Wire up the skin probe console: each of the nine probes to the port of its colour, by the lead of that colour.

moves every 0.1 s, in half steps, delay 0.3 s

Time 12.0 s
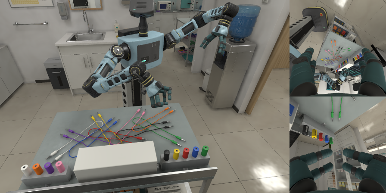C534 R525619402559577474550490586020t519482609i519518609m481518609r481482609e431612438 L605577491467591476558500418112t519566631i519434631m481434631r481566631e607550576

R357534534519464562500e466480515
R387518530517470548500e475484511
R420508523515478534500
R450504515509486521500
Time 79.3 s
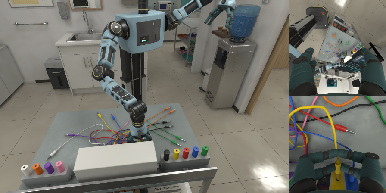C534 R495668387501600496599499515000t519496607i519505607m481511607r481489607e445597446 L605542491467591477558500418112t519566631i519434631m481434631r481566631e607515576

R500498498
hold
hold
hold
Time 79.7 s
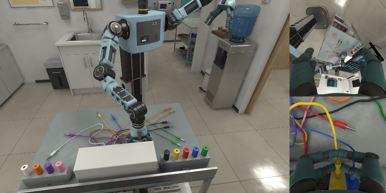C534 R495668385501600496599499515000t519496607i519505607m481511607r481489607e447597445 L605542491467591477558500418112t519566631i519434631m481434631r481566631e607515576

R499498496
R500498488
R501498480
R503498477
R502498473
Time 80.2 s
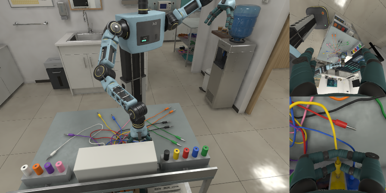C534 R496668384501600496599499515000t519496607i519505607m481511607r481489607e448596445 L605542491467591476558500418112t519566631i519434631m481434631r481566631e607515576

R502498473
R502500471
R502500471
R503500475m500478477
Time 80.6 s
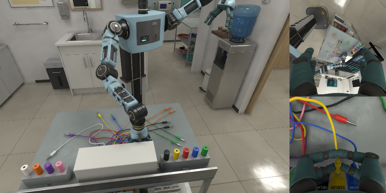C534 R496668382501600496599499515000t519496607i519505607m481511607r481489607e451595444 L605542492467591476558500418112t519566631i519434631m481434631r481566631e607515576

hold
R501498490
hold
hold
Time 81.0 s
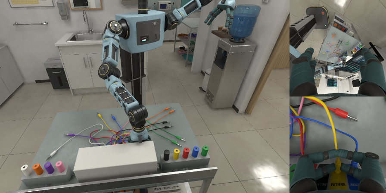C534 R496668379501600496599499515000t519496607i519505607m481511607r481489607e455594443 L605542492467591476558500418112t519566631i519434631m481434631r481566631e607515575

hold
R499498494502500502500t500512488i500482480m500480480r500521479
R500498498t500503495i500492491m500488490r500512490
Rt500491501i500507501m500501500r500498500
Rt500487503i500513503m500507503r500493502
Rt500486504i500514503m500508503r500493502
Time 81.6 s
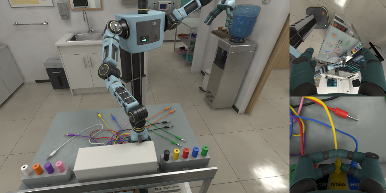C534 R496668379501600496599499514000t519496607i519505607m481511607r481489607e455594443 L605542492467591476558500418112t519566631i519434631m481434631r481566631e607515575

R498498502t500491502r500493501
R499480510500498500500t500497501i500504501m500507503r500497501
R503462522500492500500m500507503
R519454552500474502500t500501500i500499500m500503502r500501500
